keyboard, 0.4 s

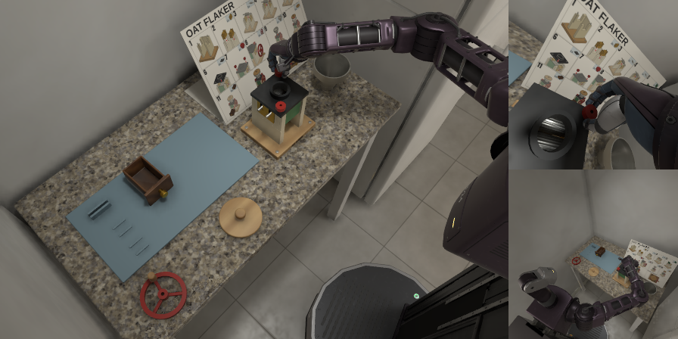R 68 824 780, 0 100 1, -54 -1 84, 22, tips 9 21 104, 21 53 105, 7 57 106, -9 36 47, -18 35 43. Base. Camera 1001, 0 87 50, 100 0 0

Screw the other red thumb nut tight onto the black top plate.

> d1 z16 thumb 4 -5 0 index -1 11 -1 middle -1 7 -1 ring 0 -1 5 little 0 -1 5
